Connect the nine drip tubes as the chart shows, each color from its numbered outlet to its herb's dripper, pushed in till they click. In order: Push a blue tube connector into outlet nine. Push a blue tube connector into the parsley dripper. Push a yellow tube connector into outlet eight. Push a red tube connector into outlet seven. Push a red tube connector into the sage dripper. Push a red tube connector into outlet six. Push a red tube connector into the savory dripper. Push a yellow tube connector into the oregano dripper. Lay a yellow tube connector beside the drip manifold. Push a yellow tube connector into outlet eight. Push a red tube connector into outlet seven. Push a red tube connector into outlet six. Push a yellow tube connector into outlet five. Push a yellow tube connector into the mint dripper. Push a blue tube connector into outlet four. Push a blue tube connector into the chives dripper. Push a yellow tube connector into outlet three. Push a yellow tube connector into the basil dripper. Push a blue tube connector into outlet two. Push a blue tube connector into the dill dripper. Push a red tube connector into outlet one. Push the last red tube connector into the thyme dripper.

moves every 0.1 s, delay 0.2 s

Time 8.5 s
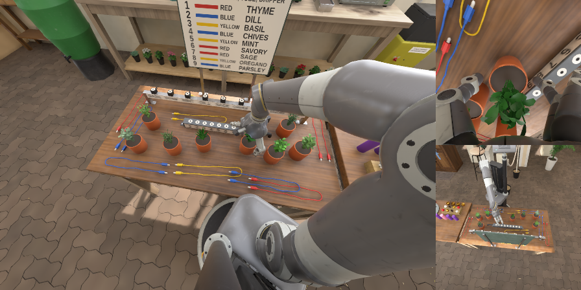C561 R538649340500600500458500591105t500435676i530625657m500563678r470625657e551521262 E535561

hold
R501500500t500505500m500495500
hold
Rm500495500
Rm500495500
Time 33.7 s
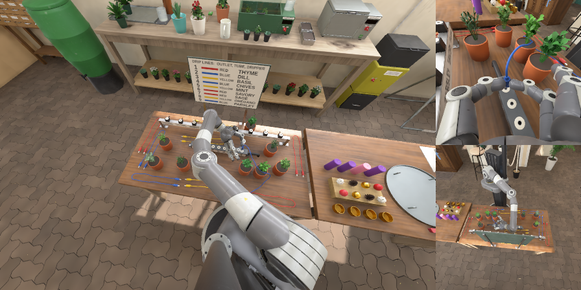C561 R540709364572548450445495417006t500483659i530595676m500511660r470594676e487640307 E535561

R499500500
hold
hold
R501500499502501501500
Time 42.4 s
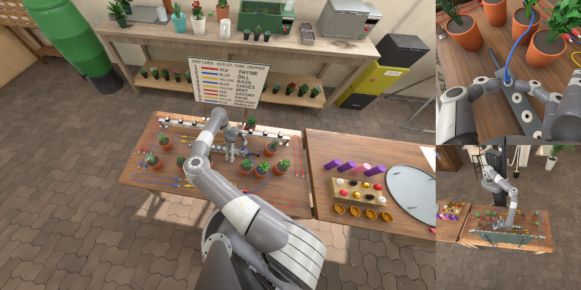C560 R540715364556571457435506424024t500475658i530625657m500522660r470622659e480640301 E535561

R504502497
R504502497
hold
R501500500
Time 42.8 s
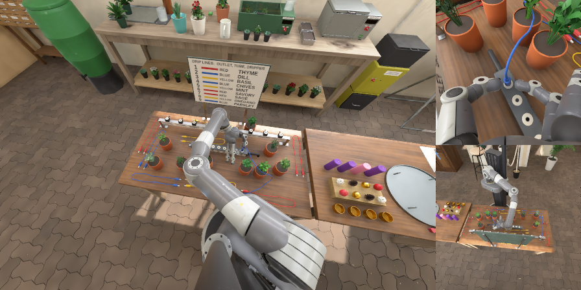C560 R541715363556571457435506424024t500475658i530625657m500522660r470622659e480640300 E535561

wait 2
Rt500504500m500496500r500503497
Rt500505500m500495500
hold
Rt500504500m500495500r500503497
Rm500495500
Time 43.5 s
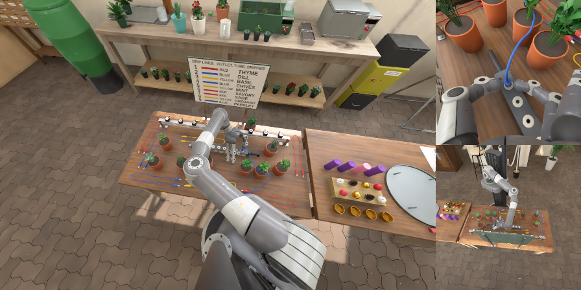C560 R542716363556571457435506424018t500478658i530625657m500520660r470622660e480640300 E535561

Rt500503500
Rt500503500m500501500
Rt500502499i500499501m500496498r500503497
Rt500507495i500496503m500486492r500500499
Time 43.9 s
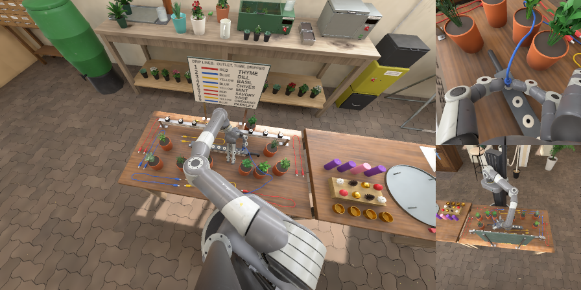C560 R542716363556571457435506424011t500481658i530625657m500515660r470621660e480640300 E535561

Rt500511492i500492506m500478486r500496503
Rt500512492i500492506m500477486r500494505
Rt500513493i500492506m500476486r500494504
Ri500492506r500496503
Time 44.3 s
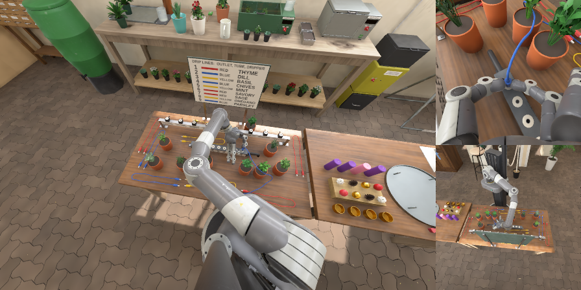C560 R542716363556571457435506424008t500483657i530620661m500514659r470617664e480640300 E535561

Ri500492505m500476485r500497502
Ri500492505r500495503
Ri500492505r500497502
R501501501i500492505r500497502
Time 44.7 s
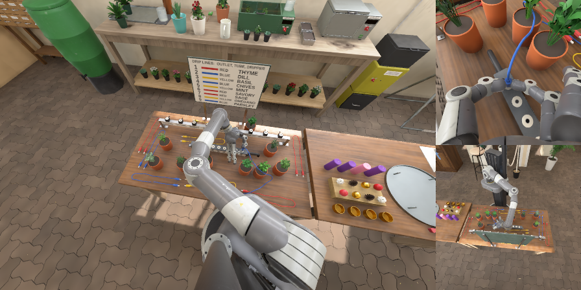C560 R542716363556571457435506424007t500484657i530611668m500514660r470611668e480640300 E535561

R501502501i500492505m500476484r500496502
R501505501i500492504r500497501
R501508501e503502504
R501508501r500496502
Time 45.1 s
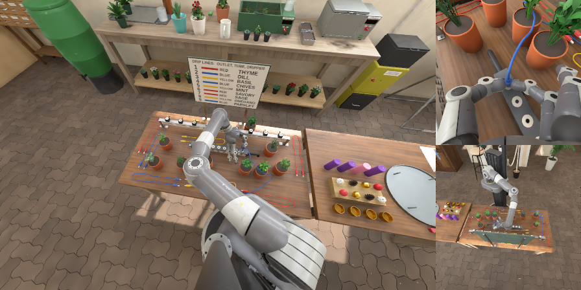C560 R542716363556571457435506424007t500484657i530600674m500514660r470605672e480640301 E535561

R501507501i500498501r500494503
hold
Rr500495502
hold
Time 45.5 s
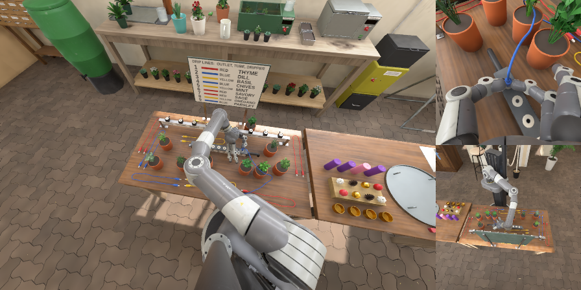C560 R542717364556571457435506424007t500484657i530596676m500514660r470600674e481640301 E535561

Rr500496501
Rt500509495m500481488r500499501
Rt500503499m500493497r500501500
Rt500499500m500501500
Rt500498500m500502500
Rt500496500m500503500
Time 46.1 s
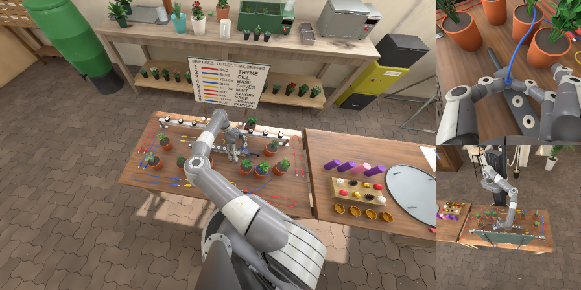C560 R542717364556571457435506424008t500484657i530595676m500515660r470596676e481640301 E535561

Rt500495500m500503500
Rt500492501i500514492m500507500r500514492
Rt500495501i500519489r500517490
Ri500520488m500504500r500516490
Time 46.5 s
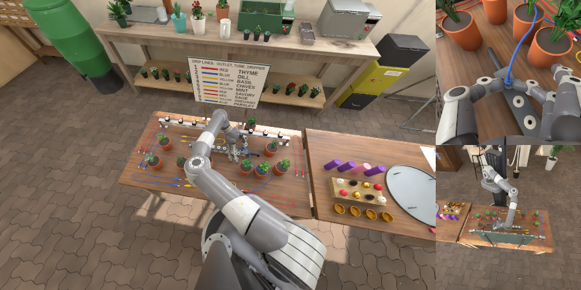C561 R542718363556571457435506424014t500480657i530595676m500518660r470596676e481641301 E535561

Ri500517488m500501500r500516489
R499500500i500512491r500512491
R497497502r500509493
R495493504i500504497
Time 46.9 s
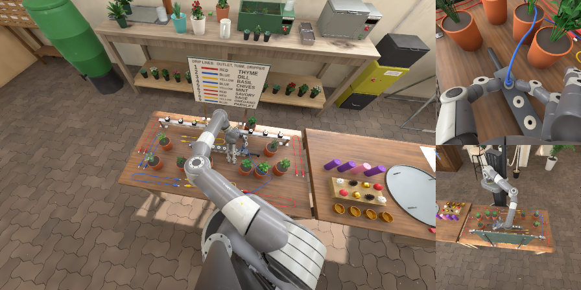C560 R542718363556571457435506424024t500476657i530619662m500523660r470619662e481641301 E535561

R492486510r500503497e504499505
R490479516e507499508
R491473524i500501498e514499515
R492467529r500503497e519496519
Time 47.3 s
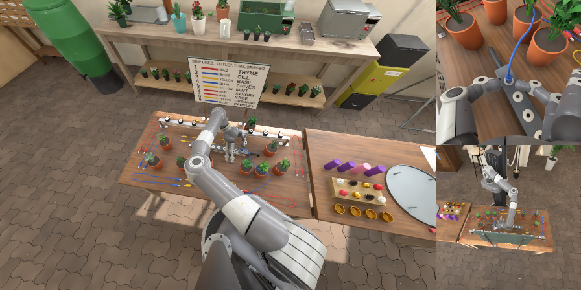C560 R539715366556571457435506424024t500475658i530624658m500523660r470624658e482640302 E535561

R494464529500500501500i500503497e520486522
R495461525501500502500e515476520
R496458512503500504500e497472503
R496455496505500506500e479472488
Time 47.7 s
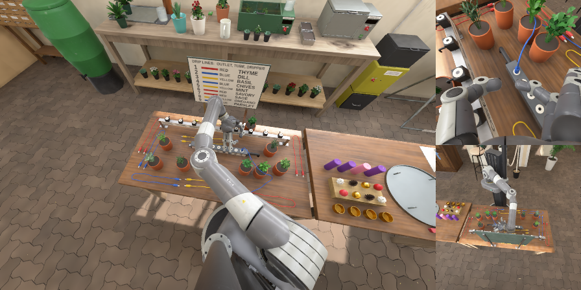C561 R535699379556571458435506424024t500475658i530621660m500523660r470622660e490634311 E535561

R495456480507500507500i500504496
R495461470507500507500
R494464462506499507500
R493466459506499508500
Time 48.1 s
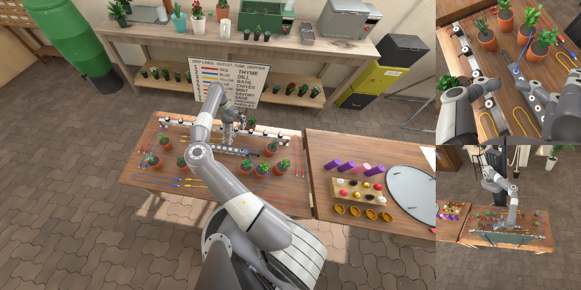C561 R533682377550579463435506424024t500475658i530622659m500523660r470622660e481625305 E535561

R493467459506500507500
R494470461505500506500
R495477470503500505500
R497485480502500503500
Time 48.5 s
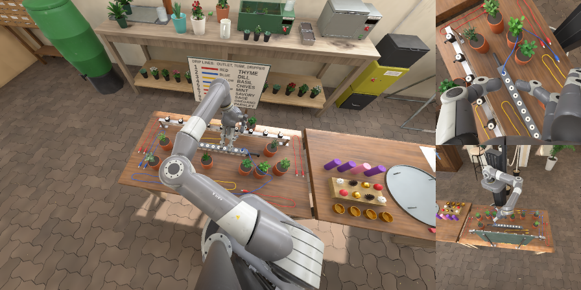C560 R530667361540587473435506424024t500475658i530622660m500523660r470622660e467614288 E535561

R499493491
R500498497499501500500
hold
hold
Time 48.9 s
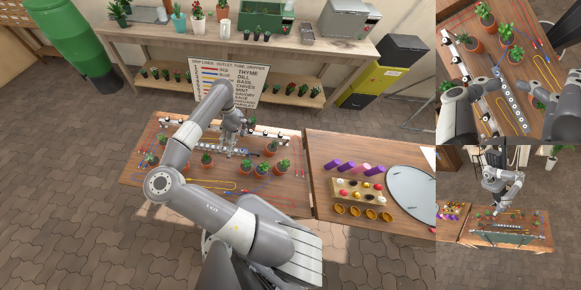C560 R529660351535591477435506424024t500475658i530622660m500523660r470622660e462608278 E535561

hold
Re500512502
Re499524503
Re501525504
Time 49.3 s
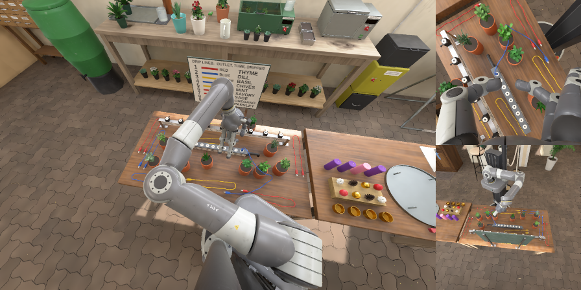C560 R529660351535591477435506424024t500475658i530622660m500523660r470622660e462608279 E535561

Re503525505
Re503525504
Re504521505
hold
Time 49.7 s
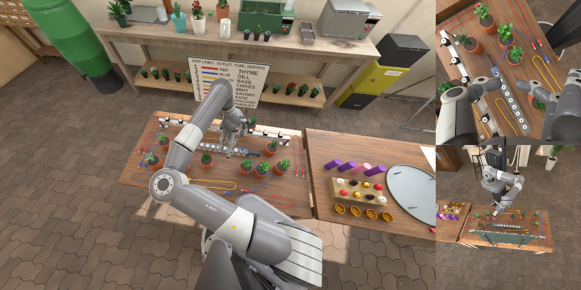C561 R529660351535591477435506424024t500475658i530622660m500523660r470622659e463619280 E535561

hold
hold
hold
B499500496
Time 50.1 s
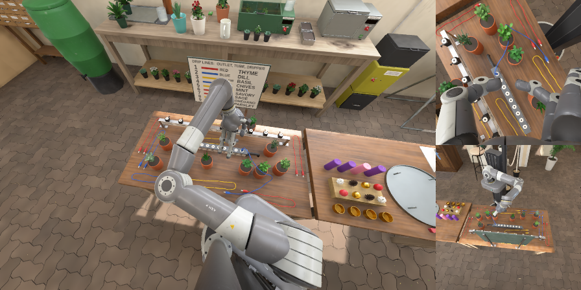C560 R529660351535591477435506424024t500475658i530622660m500523660r470622659e464624281 E535561

B498500490
B497500483
B497500476
R501500500 B495500469
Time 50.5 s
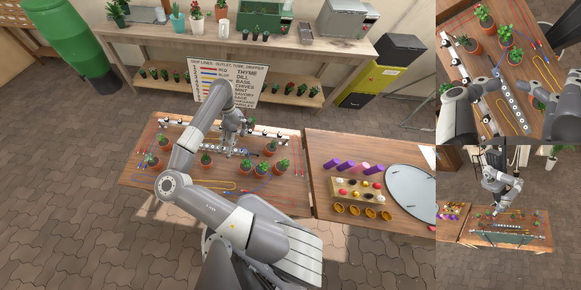C560 R529660351535591476435506424024t500475658i530622660m500523660r470622659e464624281 E535561

B494500462
B493500456
B492500451
R501500500 B491500445
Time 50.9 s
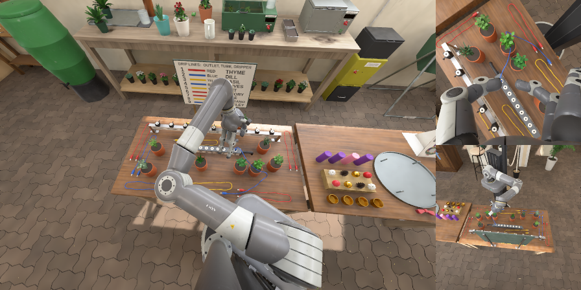C560 R529660351535591476435506424024t500475658i530622660m500523660r470622659e464624281 E535561

B490501440
B489501435
R501500500 B489501431
B488501427
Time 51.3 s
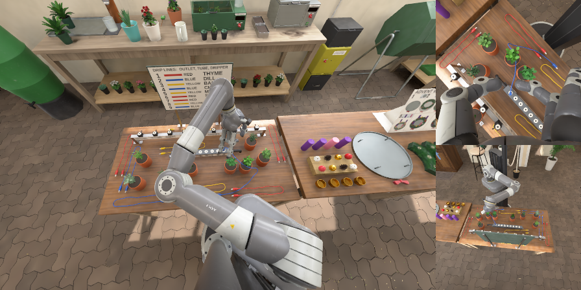C561 R529660351535591476435506424024t500475658i530622660m500523660r470622659e464624281 E535561

B487501424
B487501422
B487501420
B487501418
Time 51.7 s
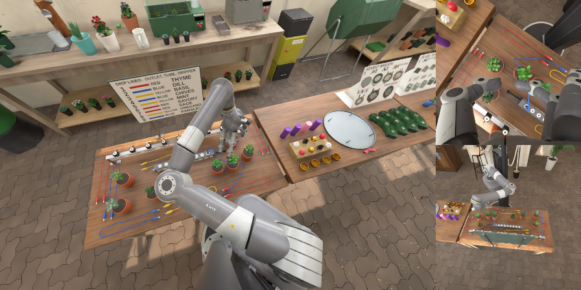C561 R529660351535591476435506424024t500475658i530622660m500523660r470622659e464624281 E535561

B486501416
B486501416
B487501417
B487501418
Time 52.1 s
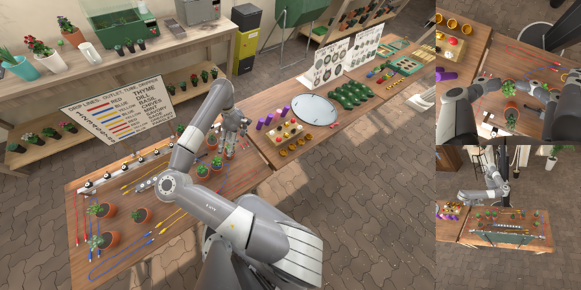C561 R529660351535591476435506424024t500475658i530622660m500523660r470622659e464624281 E535561

B487501419
B487501421
B487501424
B488501428
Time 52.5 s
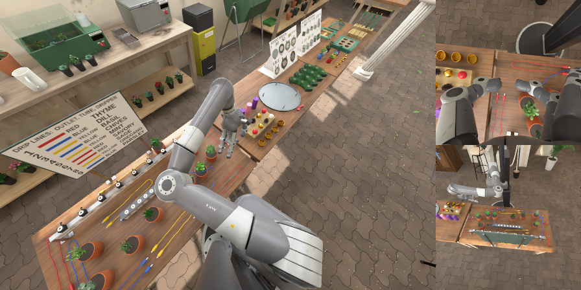C561 R529660351535591476435506424024t500475658i530622660m500523660r470622659e464624282 E535561

B489501432
B490501436
B490501440
B491501445
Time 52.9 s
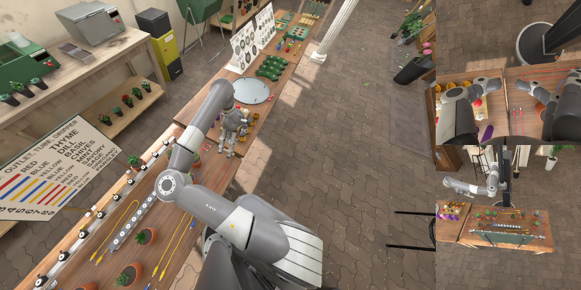C560 R529660351535591476435506424024t500475658i530622660m500523660r470622659e464624282 E535561

B492501451
B493501457
R499500500 B494501463
B495501470
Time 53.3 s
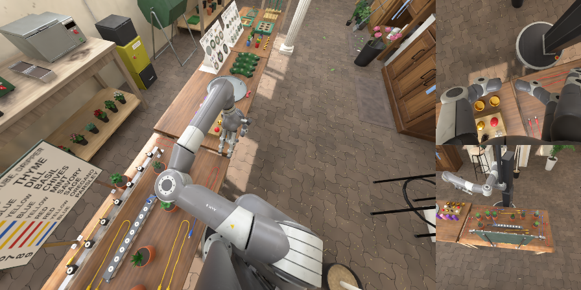C560 R529660351535591476435506424024t500475658i530622660m500523660r470622659e464624282 E535561

B496501477
B497501483
B499501490
hold
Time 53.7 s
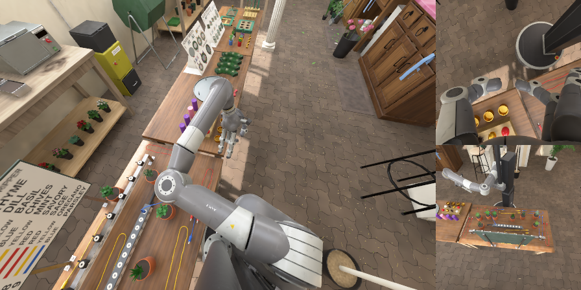C560 R529660351535591476435506424024t500475658i530622660m500523660r470622659e464624282 E535561

R499500500 B499501504
B498500511
B497500519
B496500526
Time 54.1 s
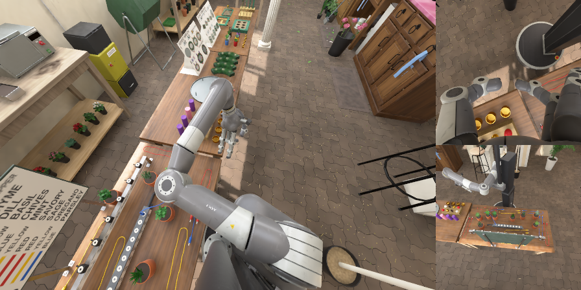C561 R529660351535591476435506424024t500475658i530622660m500523660r470622659e463624281 E535561

B495500533
B494500540
R499499499 B493500545
B492500551
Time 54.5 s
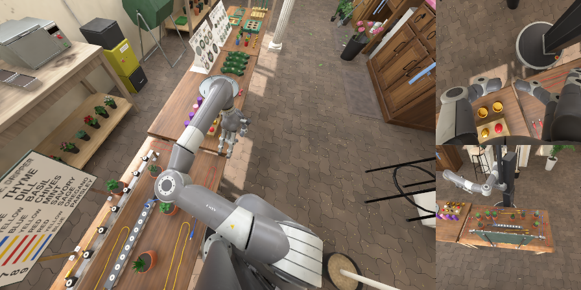C561 R528660351535591476435506424024t500475658i530622660m500523660r470622659e464624281 E535561

B491500557
B490500562
B490500566
R500500500 B489500571
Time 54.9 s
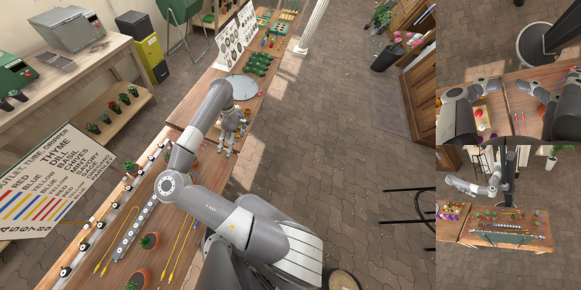C561 R528660351535591476435506424024t500475658i530622660m500523660r470622659e463624281 E535561

B488500575
B487500580
R500500499500499500500 B487499583
R500500499 B487499585
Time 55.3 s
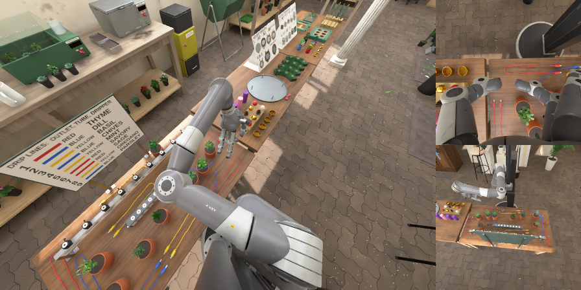C561 R528660351535591476435506424024t500475658i530622660m500523660r470622659e464624281 E535561

B487499585
B486499586
B486499586
B486499587
